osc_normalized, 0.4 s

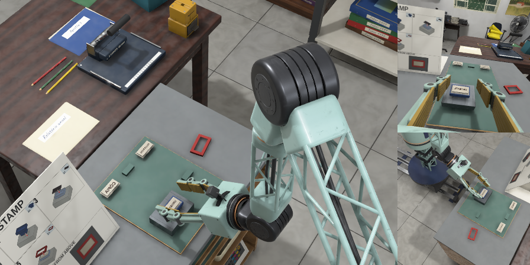R 784 -284 104, 84 0 -55, 0 -100 0, 86. Camera 253 371 1538, 34 -49 -80, -83 -56 0

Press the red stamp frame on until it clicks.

[0.100, -0.443, -0.009, 0.006, 0.006, 0.092, 0.02]
